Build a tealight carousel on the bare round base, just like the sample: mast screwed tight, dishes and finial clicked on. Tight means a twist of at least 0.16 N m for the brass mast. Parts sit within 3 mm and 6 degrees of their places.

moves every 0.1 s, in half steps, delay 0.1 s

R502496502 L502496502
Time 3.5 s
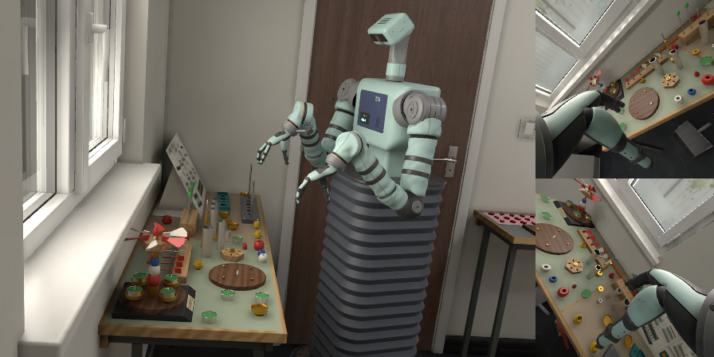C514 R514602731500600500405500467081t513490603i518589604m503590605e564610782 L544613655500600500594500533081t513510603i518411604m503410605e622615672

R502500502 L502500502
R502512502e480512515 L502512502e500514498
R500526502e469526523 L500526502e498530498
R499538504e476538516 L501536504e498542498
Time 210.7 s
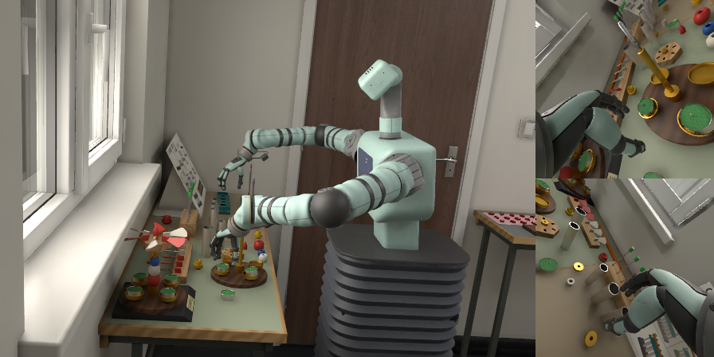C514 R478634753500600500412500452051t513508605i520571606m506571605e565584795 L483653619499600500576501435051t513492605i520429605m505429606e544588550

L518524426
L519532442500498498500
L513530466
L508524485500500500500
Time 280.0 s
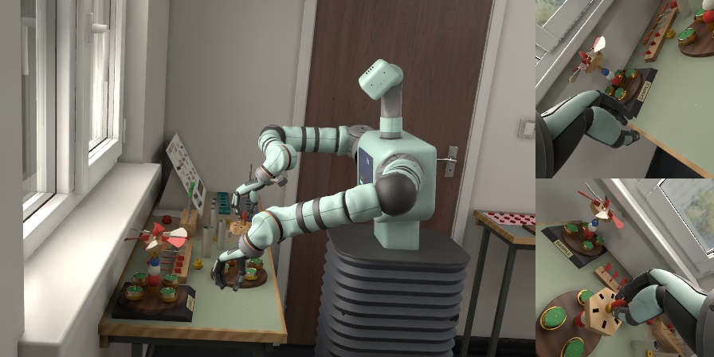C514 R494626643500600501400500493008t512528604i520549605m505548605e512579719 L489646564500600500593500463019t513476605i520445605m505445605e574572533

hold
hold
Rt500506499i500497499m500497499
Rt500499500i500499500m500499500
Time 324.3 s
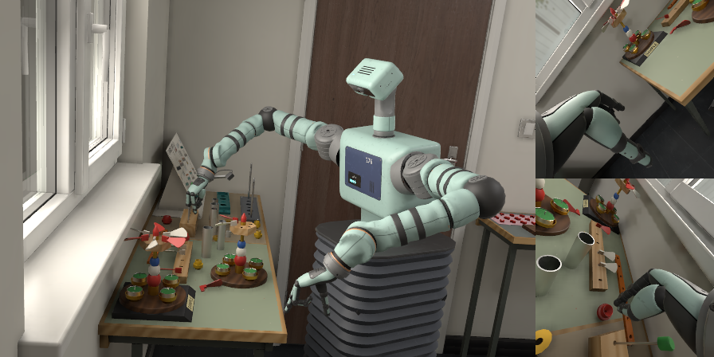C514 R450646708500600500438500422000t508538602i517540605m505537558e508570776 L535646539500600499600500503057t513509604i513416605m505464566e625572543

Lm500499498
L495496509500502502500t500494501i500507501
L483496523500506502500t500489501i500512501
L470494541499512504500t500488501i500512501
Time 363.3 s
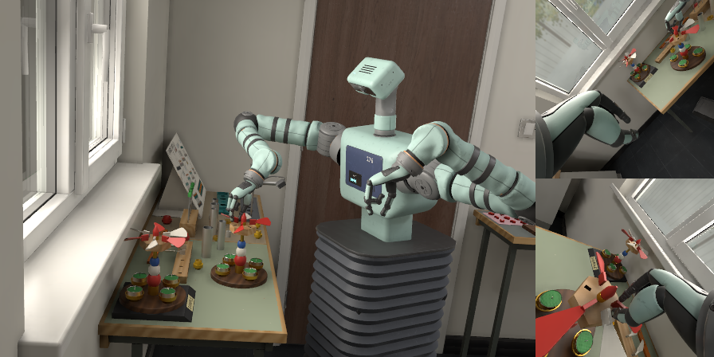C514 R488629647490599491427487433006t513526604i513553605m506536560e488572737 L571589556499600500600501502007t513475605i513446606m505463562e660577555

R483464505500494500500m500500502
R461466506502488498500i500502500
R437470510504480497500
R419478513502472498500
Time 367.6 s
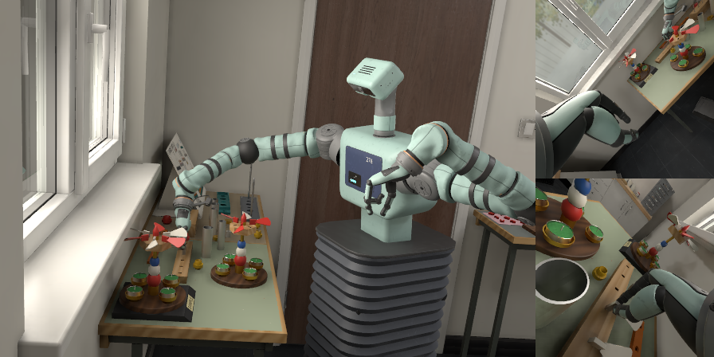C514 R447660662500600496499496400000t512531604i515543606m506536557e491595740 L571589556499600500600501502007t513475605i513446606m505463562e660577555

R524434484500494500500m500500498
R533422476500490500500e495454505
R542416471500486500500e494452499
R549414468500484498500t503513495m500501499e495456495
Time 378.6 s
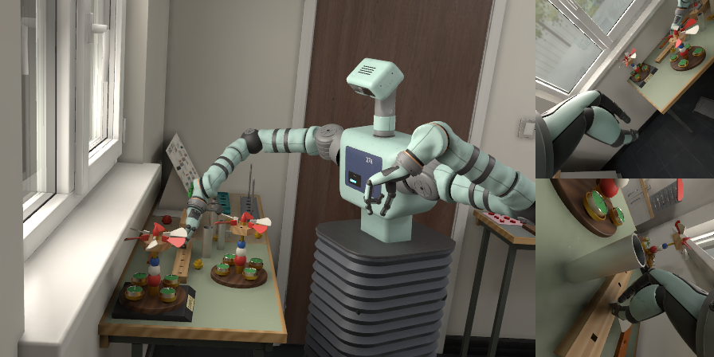C514 R447664675466594494501494400001t513529605i513550605m505537563e494590755 L570589556499600500600501502007t513475605i513446606m505463562e660577555

R500498502498498500500t499500500i501496500
Rt500499500i501495500
Rt500504499i500497499
Rt501510497i501494497m500500498
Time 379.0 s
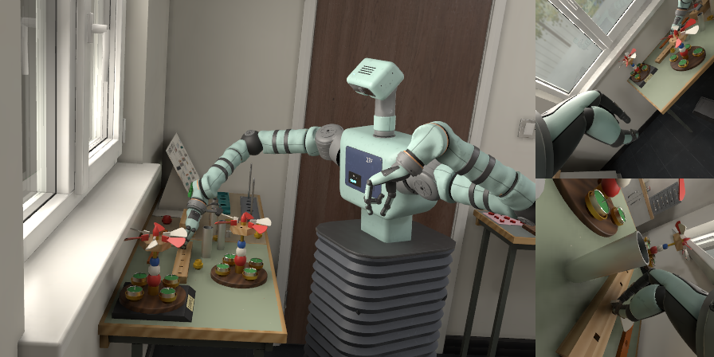C514 R447665675466594493502493400000t513530605i514546606m505537563e495591755 L571589556499600500600501502007t513475605i513446606m505463562e660577555

Rt501515495i501491496m500500497
R502496500i502490495
R502484500i502489496m500500497
R502470500t502512496
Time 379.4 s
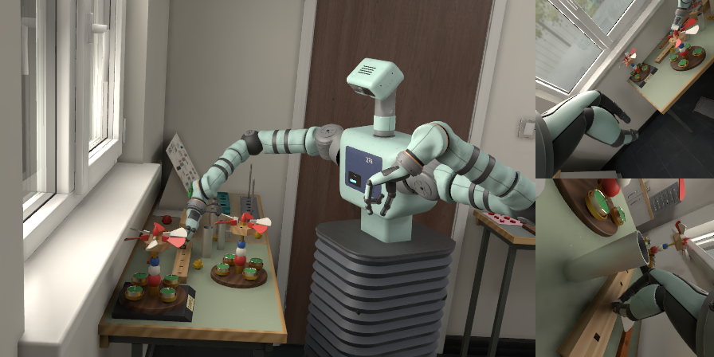C514 R447665675466594493502493400000t512533604i514546605m505537560e494591755 L570589556499600500600501502007t513475605i513446606m505463562e660577555

R504464497m500500497e496474501
R503462493500496500500i501488495
R504454477500488500500
R508444462500480500500m500500497
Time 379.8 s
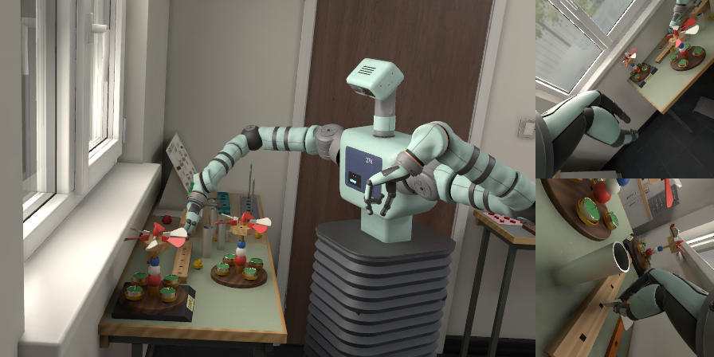C514 R447658674466594493503493400000t513534604i514546605m505537557e494586755 L571589556499600500600501502007t513475605i513446606m505463562e660577555

R512434451500474500500
R516430449500468500500
R518432450500464500500m500501498
R521438454500464500500
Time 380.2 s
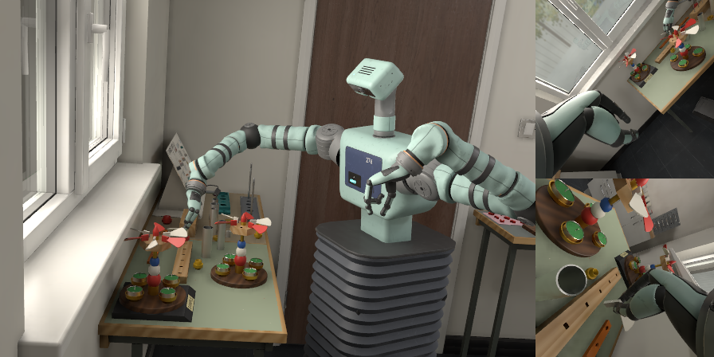C514 R449647665467594488519494402000t513533604i514546605m505537555e492584751 L570589556499600500600501502007t513475605i513446606m505463562e660577555

R522442458500466500500
R524446462500466500500
R528448463500464500500e490486461
R529450465500464500500
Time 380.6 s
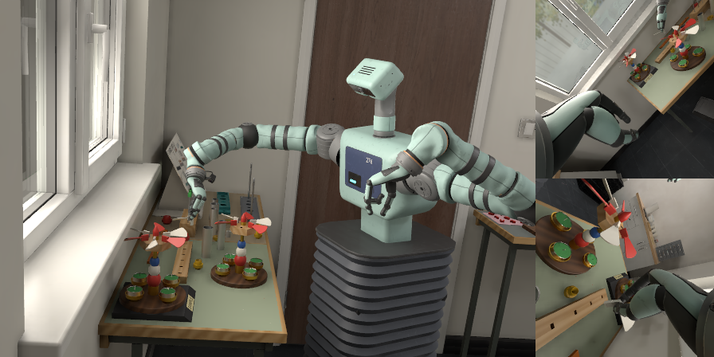C514 R453634654472594480545494411000t513533604i514546605m505538553e490583744 L570589556499600500600501502007t513475605i513446606m505463562e660577555

R533452466500466500500
R537456468500466498500
R542458469500466498500
R548462470500466500500
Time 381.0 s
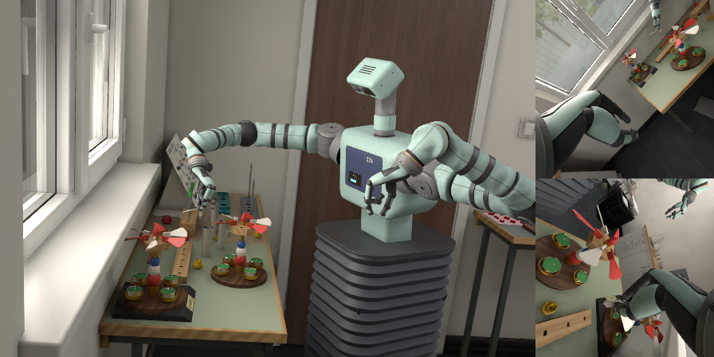C514 R461623646478594473567494426000t513533604i514546605m505538553e488580735 L571589556499600500600501502007t513475605i513446606m505463562e660577555

R556468473500464500500
R565476475500464500500
R572492480500466500500
R577506486500466500500e498504478
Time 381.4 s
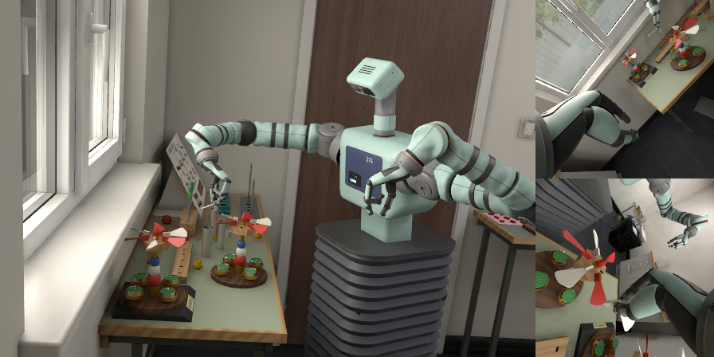C514 R474616638488594468587494450000t513533604i514546605m505538553e487578728 L571589556499600500600501502007t513475605i513446606m505463562e660577555

R572522492500470498500e499510484
R562534498500476498500
R543532501500482500500
R521526505500490500500
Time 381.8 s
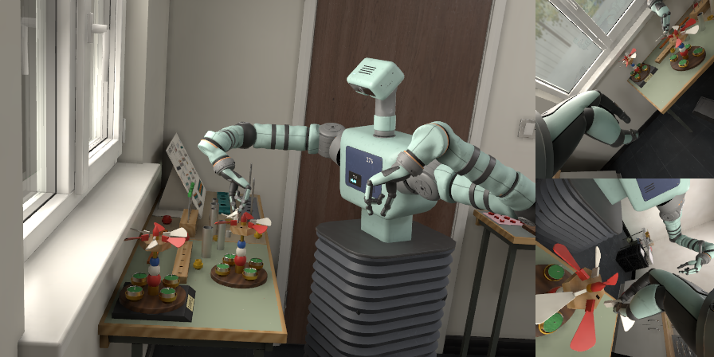C514 R490620636495594466596494471000t513533604i514546605m505538553e487580725 L571589556499600500600501502007t513475605i513446606m505463562e660577555

R509514505500496500500
hold
hold
hold
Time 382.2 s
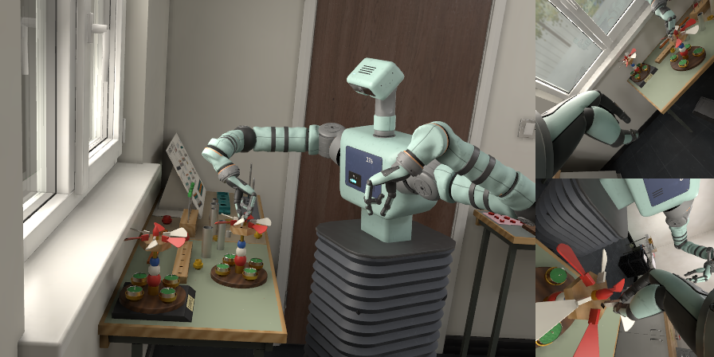C514 R493624636497594466597495476000t513533604i514546605m505538553e487583724 L571589556499600500600501502007t513475605i513446606m505463562e660577555

hold
hold
R501498504
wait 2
R501498504498500498500
R496498503495502495500
R494500503492504491500
R496504503495504493500
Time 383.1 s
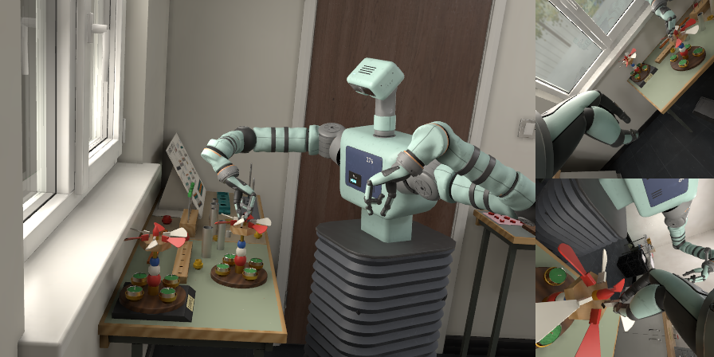C514 R492625636499593464597492475000t513533604i514546605m505538553e487584725 L571589556499600500600501502007t513475605i513446606m505463562e660577555

R500508502
R502508502
R502508502
R501508504t503512496
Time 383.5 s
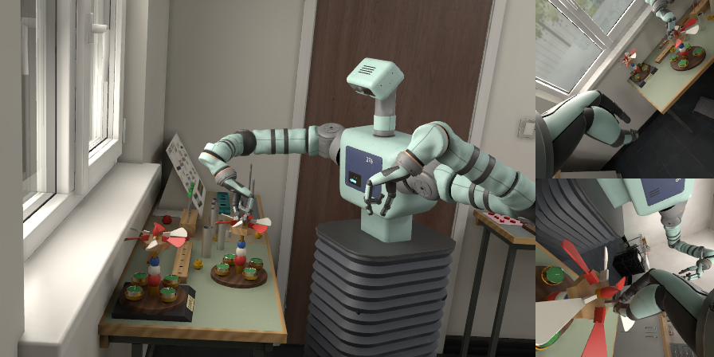C514 R492627636501593462596488474000t513533604i514546605m505538553e487586726 L571589556499600500600501502007t513475605i513446606m505463562e660577555

R501508504
R501508504
R502508502
R502504502
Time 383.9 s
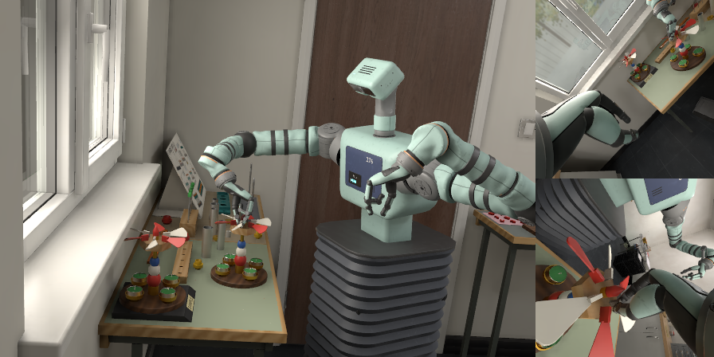C514 R492629636501593462596488474000t513533605i514546605m505538553e487588726 L571589556499600500600501502007t513475605i513446606m505463562e660577555

hold
hold
Rt502509497i502492497
Rt501503499i501497499
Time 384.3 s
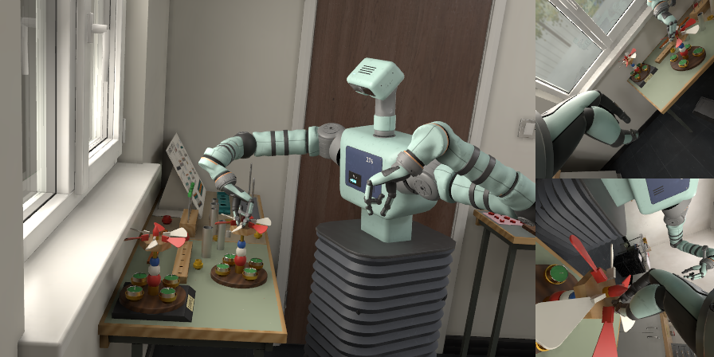C514 R492630636501593462596489474000t513533605i514546605m505538553e487588726 L571589556499600500600501502007t513475605i513446606m505463562e660577555

Rt500499500i500501500
Rt500498500i499501500
Rt500498500i499501500
Rt500498500i499502500
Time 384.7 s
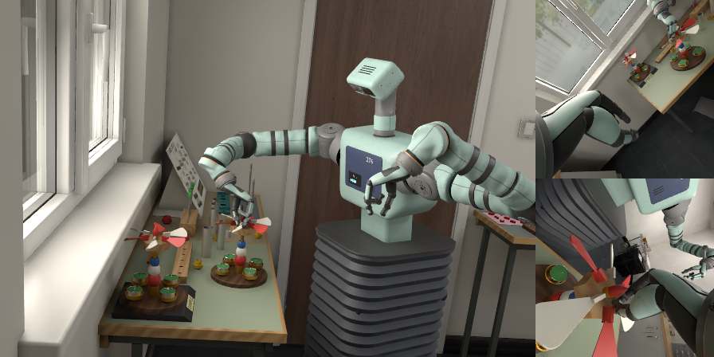C514 R492630636501593462596489474000t513532605i514547606m505538553e487588726 L571589556499600500600501502007t513475605i513446606m505463562e660577555

Rt500495500i499505500m500500501
Rm500501503
Rm500499506
Ri500501500m500497505
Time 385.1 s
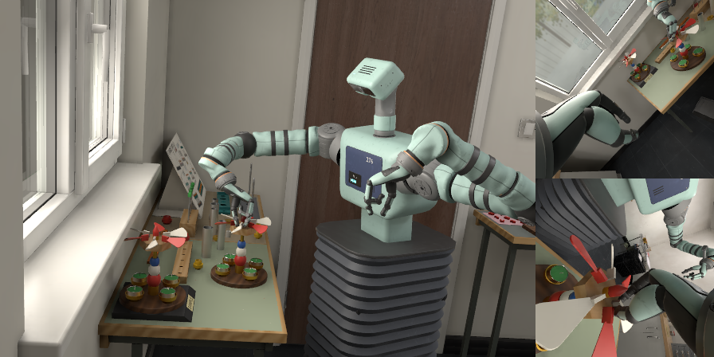C514 R492630636501593462596489474004t513528605i513551606m505538554e487588726 L571589556499600500600501502007t513475605i513446606m505463562e660577555

R501494504m500498504
R501482504m500499503
R501466504500502500500t500498500i500502500
R495450509502510500500t500493500i500507500
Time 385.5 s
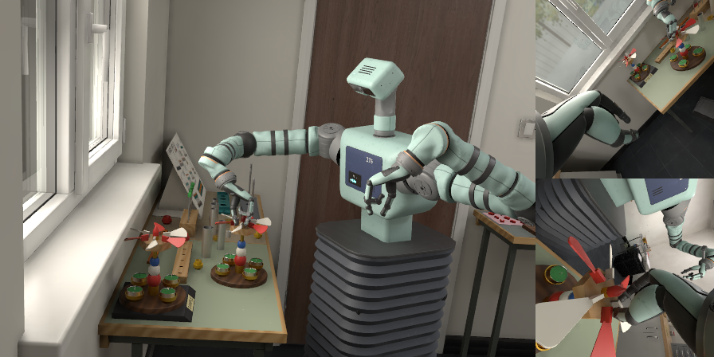C514 R492629636501593462596488474005t513526605i513552606m505536560e487587726 L571589556499600500600501502007t513475605i513446606m505463562e660577555

R486440516504518499500t500487500i500513500m500501501e497458521
R475442530506528499500t500483500i500516500m500501501
R464450542506534499500t500483500i500517500m500501501
R463464548506536499500
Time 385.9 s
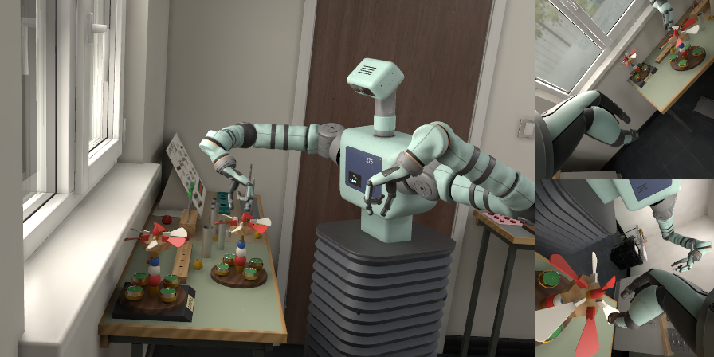C514 R490618638497593465593489464018t513518605i513562606m505536561e487579731 L571589556499600500600501502007t513475605i513446606m505463562e660577555

R464476552506536497500
R466486552506536497500
R470494551508536497500
R473502549508536497500e518478548
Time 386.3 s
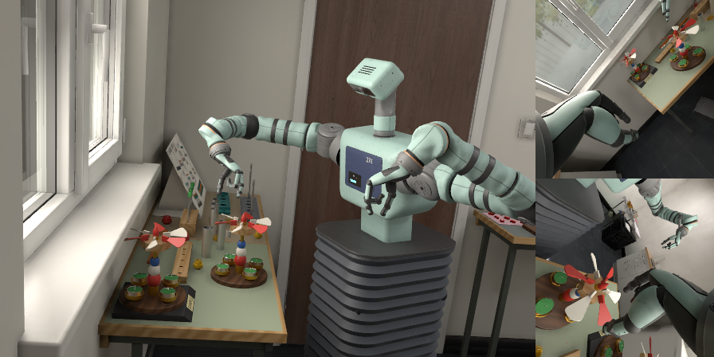C514 R481612649489595471579490439039t513504605i513575606m505537562e489574744 L571589556499600500600501502007t513475605i513446606m505463562e660577555

R475508549506536497500
R477510548506536497500
R479512548505536495500
R479516546505536495500
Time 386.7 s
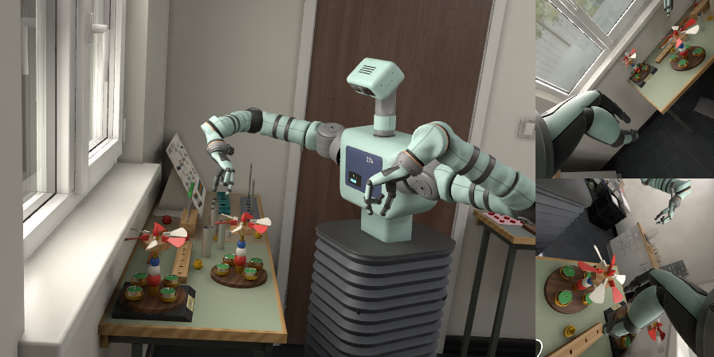C514 R474613661484597481555492417040t512503605i513576606m505537562e494570755 L571589556499600500600501502007t513475605i513446606m505463562e660577555

R481518544505536495500
R483520543505536493500
R485522543505536493500
R485524543503536495500
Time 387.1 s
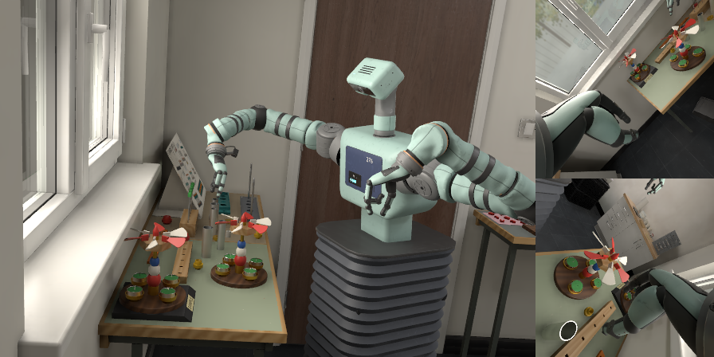C514 R469618671485598489529494405040t512503605i513576606m505537562e498568763 L570589556499600500600501502007t513475605i513446606m505463562e660577555

R483524543503536495500
R485526543503536493500
R483528543503536493500
R483530543503536493500
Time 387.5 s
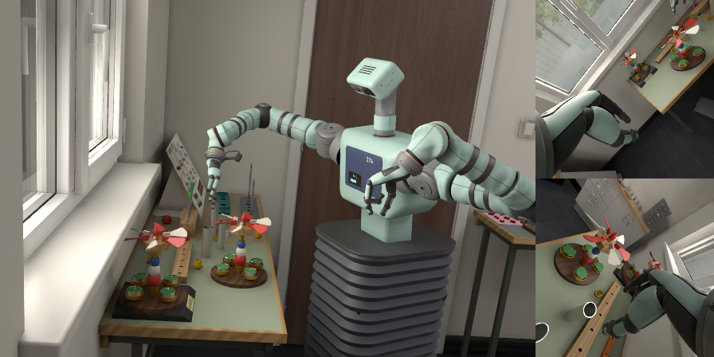C514 R465623680487599495505495400040t512503605i513576606m505537562e502567769 L571589556499600500600501502007t513475605i513446606m505463562e660577555

R483530543501536494500
R479530546501538494500
R477532548501538492500
R476536551499536494500
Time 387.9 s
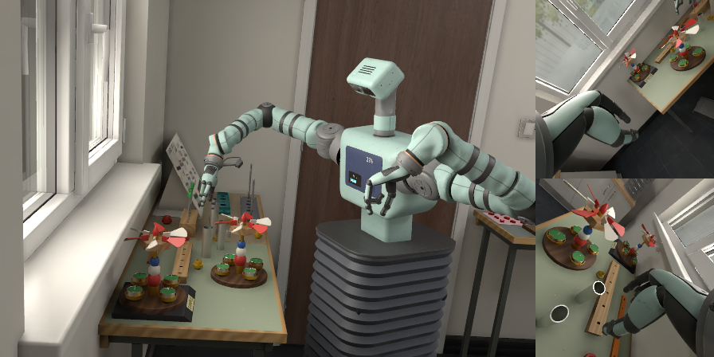C514 R461632691492600500472498404040t512503605i513576606m505537562e506566772 L570589556499600500600501502007t513475605i513446606m505463562e660577555

R474540553499534494500e507500507
R472540553499532494500
R470536551499530496500
R476528542499522496500
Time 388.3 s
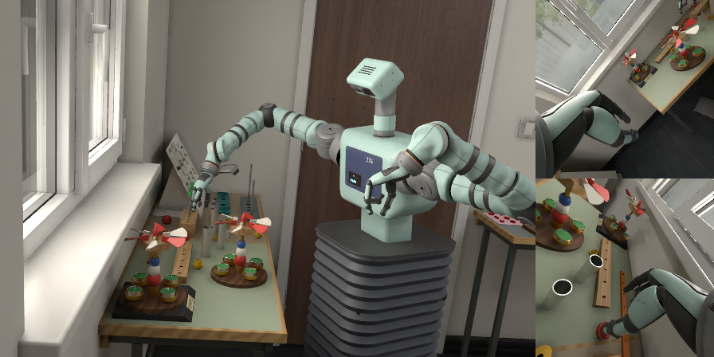C514 R454641702498600500448499415040t512503605i513576606m505537562e508567775 L571589556499600500600501502007t513475605i513446606m505463562e660577555

R484520529500514498500
R492508515
hold
hold
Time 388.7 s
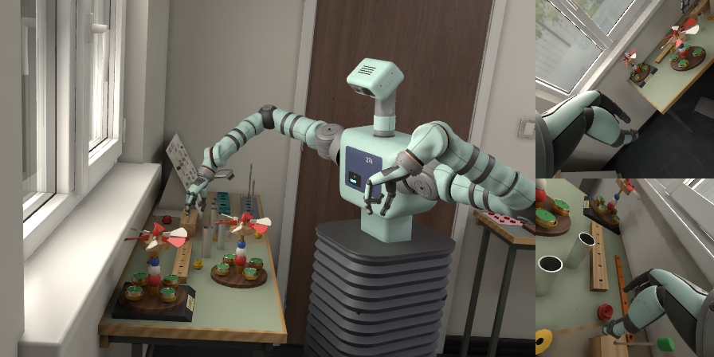C514 R450646709500600500438500422040t512503605i513576606m505537562e508568775 L570589556499600500600501502007t513475605i513446606m505463562e660577555

R502498500
hold
hold
hold
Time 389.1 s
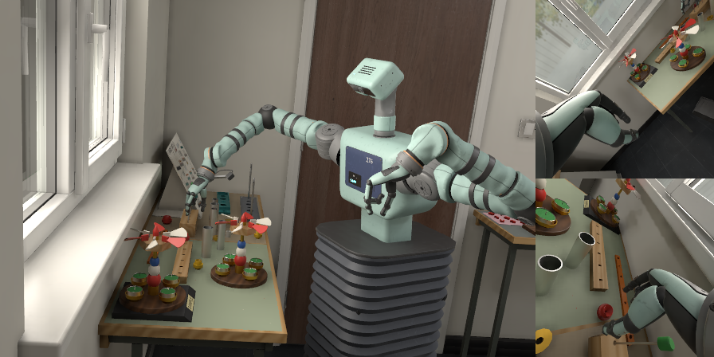C514 R450646708500600500438500421040t512503605i513576606m505537562e508568775 L570589556499600500600501502007t513475605i513446606m505463562e660577555

hold
hold
hold
hold
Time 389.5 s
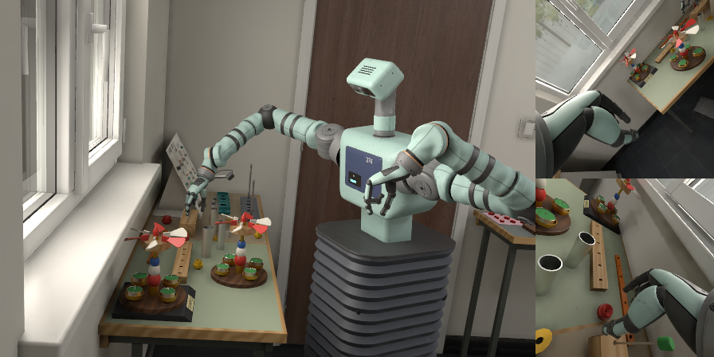C514 R450646709500600500438500421040t512503605i513576606m505537562e508568775 L570589556499600500600501502007t513475605i513446606m505463562e660577555

done
